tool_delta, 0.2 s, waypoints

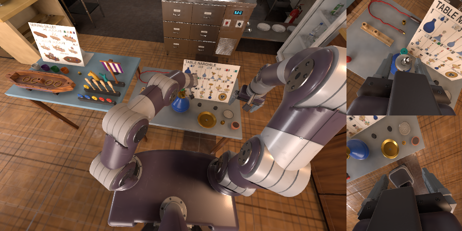R 333 538 357, 5 99 13, 92 0 -40, 94. L 59 663 613, -14 77 62, 97 0 22, 62. Base. Camera 934, 0 87 49, 100 0 0

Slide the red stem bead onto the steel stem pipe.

R500500500500500500500 L504500465500499501500 B500500500
